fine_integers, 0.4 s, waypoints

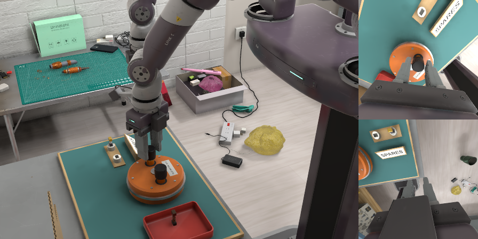R 391 -262 152, -1 0 -100, 1 -100 0, 26. L 459 -55 102, 1 0 -100, -90 -44 -1, 36. Base. Camera 717 758 755, -32 -77 -56, -92 39 -1
39111,-26214,15154,-31413,-209,89,2582,45884,-5467,10156,-26634,16566,-61,3587,0,0,0

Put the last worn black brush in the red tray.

39094,-26205,15167,-31411,-209,89,2582,45922,-5512,10096,-15794,27114,-38,4187,5,5,0
